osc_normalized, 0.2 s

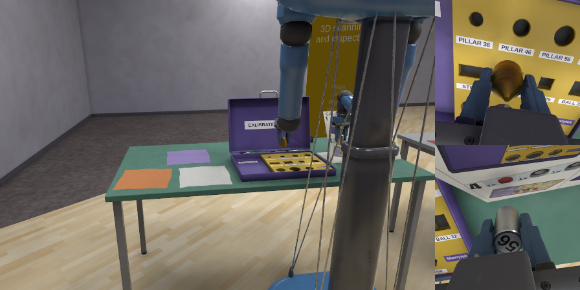R 450 -216 142, 0 0 -100, -1 -100 0, 32. L 473 98 134, 0 0 -100, 0 -100 0, 37. Base. Camera -1066 653 594, 95 -12 -29, -13 -99 -1

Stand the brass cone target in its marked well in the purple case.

[0.000, 0.000, 0.000, 0.000, 0.000, 0.000, 1.00, 0.045, -0.227, -0.016, 0.000, 0.000, 0.000, 0.42, 0.000, 0.000, 0.000]
